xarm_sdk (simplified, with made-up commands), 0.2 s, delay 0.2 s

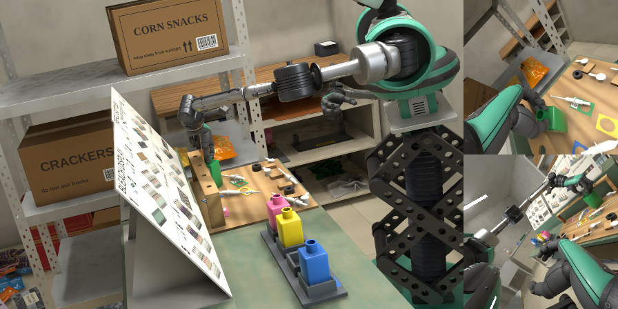R 197 -6 183, -59 80 -1, 81 59 -1, 51, tips 15 14 124, 24 80 126, 6 80 125, -10 40 66, -21 39 60. L 636 154 115, 1 0 -100, -11 99 0, 16, tips 15 -29 124, 24 -58 125, 7 -63 125, -10 -41 63, -21 -39 57. Base. Camera 183 1730 707, 22 -91 -34, -97 -17 -17
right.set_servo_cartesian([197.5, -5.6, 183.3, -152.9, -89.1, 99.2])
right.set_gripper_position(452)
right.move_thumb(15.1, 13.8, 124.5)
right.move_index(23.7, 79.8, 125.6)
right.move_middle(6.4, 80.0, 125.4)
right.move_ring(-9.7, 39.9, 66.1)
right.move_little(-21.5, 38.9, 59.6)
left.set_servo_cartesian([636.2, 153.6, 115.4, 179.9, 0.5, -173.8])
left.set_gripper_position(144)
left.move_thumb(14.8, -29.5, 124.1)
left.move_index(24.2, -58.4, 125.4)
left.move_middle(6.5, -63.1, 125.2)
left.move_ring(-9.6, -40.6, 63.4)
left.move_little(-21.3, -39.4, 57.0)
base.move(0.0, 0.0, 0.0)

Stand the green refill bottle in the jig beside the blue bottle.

right.set_servo_cartesian([197.2, -5.4, 183.3, -155.3, -89.1, 101.7])
right.set_gripper_position(451)
right.move_thumb(15.4, 13.4, 124.5)
right.move_index(23.7, 80.0, 125.6)
right.move_middle(5.9, 79.4, 125.4)
right.move_ring(-9.7, 40.0, 66.1)
right.move_little(-21.4, 39.2, 59.8)
left.set_servo_cartesian([614.3, 146.7, 128.0, 179.8, 0.4, -172.3])
left.set_gripper_position(11)
left.move_thumb(15.9, -38.8, 121.7)
left.move_index(23.2, -53.2, 123.7)
left.move_middle(6.5, -57.9, 123.3)
left.move_ring(-9.6, -40.6, 59.0)
left.move_little(-20.9, -39.4, 54.5)
